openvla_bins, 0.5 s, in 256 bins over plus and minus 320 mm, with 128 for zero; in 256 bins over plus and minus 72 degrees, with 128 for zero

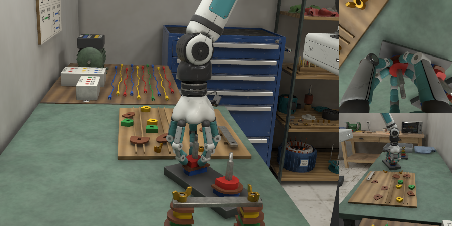R 56 102 975, 0 97 25, -5 25 -97, 40, tips 0 -23 144, 28 -13 146, 19 25 147, -20 21 146, -21 -8 144. Base. Camera 451, 4 -95 -31

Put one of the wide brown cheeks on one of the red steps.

128 128 128 128 128 128 94 128 124 129 131 128 128 129 130 128 127 131 128 123 127 129 128 128 128
